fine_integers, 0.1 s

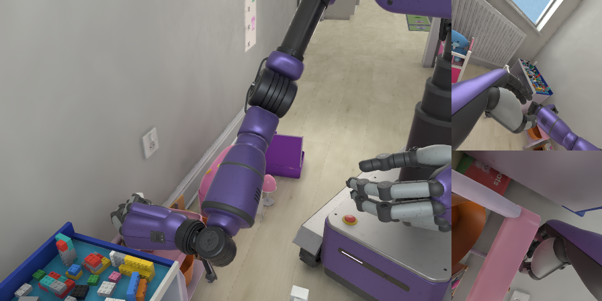R 758 -573 355, -41 -90 -17, 90 -43 10, 26, tips 26 55 217, 42 107 219, 11 107 219, -17 75 98, -39 74 89. L 529 3 631, 20 -93 -31, -96 -25 13, 53, tips 26 -42 218, 42 -121 220, 11 -122 219, -17 -71 116, -37 -69 104. Camera 1165 252 1078, -59 -62 -51, -71 70 -4
75822,-57312,35477,16947,9699,-13437,2551,2642,5532,21745,4183,10670,21928,1105,10736,21893,-1747,7517,9791,-3865,7370,8907,52922,297,63051,16724,-11778,10946,5319,2600,-4241,21756,4162,-12137,21963,1146,-12221,21887,-1703,-7057,11582,-3749,-6865,10398

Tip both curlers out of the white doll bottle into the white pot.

76019,-57166,35357,16293,9814,-14008,1092,2741,7165,21315,3973,9862,21735,1064,10043,21669,-1773,7568,9737,-3772,7283,8924,52905,295,63046,16709,-11782,10944,5375,2613,-4199,21764,4169,-12161,21968,1151,-12245,21895,-1708,-7062,11606,-3713,-6867,10398
